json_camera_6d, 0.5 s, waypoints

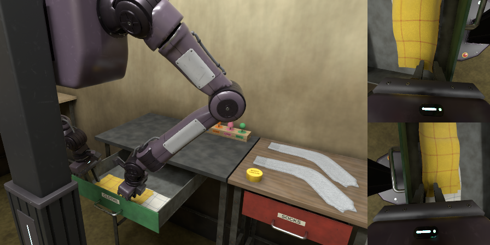R -199 282 970, -23 72 66, 51 -49 71, 24. L -370 245 1069, 19 87 46, -51 48 -71, 24. Base. Camera 1327, 1 -93 -36
{"right": {"position": [-0.199, 0.282, 0.970], "rotation": [-0.831, -0.497, 0.250, 0.507, -0.489, 0.710], "gripper": 0.024}, "left": {"position": [-0.370, 0.245, 1.069], "rotation": [0.838, 0.103, -0.536, -0.514, 0.482, -0.710], "gripper": 0.024}, "base": [0.000, 0.000, 0.000]}

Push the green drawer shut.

{"right": {"position": [-0.180, 0.219, 0.950], "rotation": [-0.827, -0.500, 0.258, 0.514, -0.487, 0.706], "gripper": 0.034}, "left": {"position": [-0.360, 0.199, 1.034], "rotation": [0.829, 0.066, -0.555, -0.514, 0.481, -0.711], "gripper": 0.024}, "base": [0.000, 0.000, 0.000]}
